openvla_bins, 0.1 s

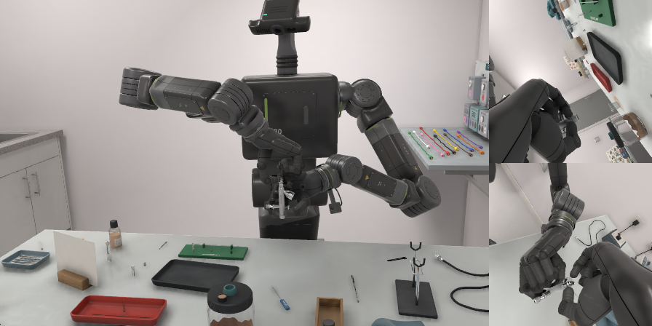R 83 47 975, 8 97 25, 95 -15 28, 7, tips 18 31 106, 18 63 108, 6 43 74, -10 41 64, -22 41 57. L 78 113 986, -36 47 -81, 92 6 -38, 0, tips 18 -35 106, 19 -55 108, 7 -45 63, -10 -43 56, -22 -42 51. Base. Camera 502, -4 -97 -24

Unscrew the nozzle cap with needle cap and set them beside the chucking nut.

127 129 128 129 163 136 21 128 128 128 128 128 128 128 128 128 128 127 128 128 128 128 128 128 128 128 128 128 0 128 128 128 128 128 128 128 128 128 128 128 128 128 128 128 128 128 128
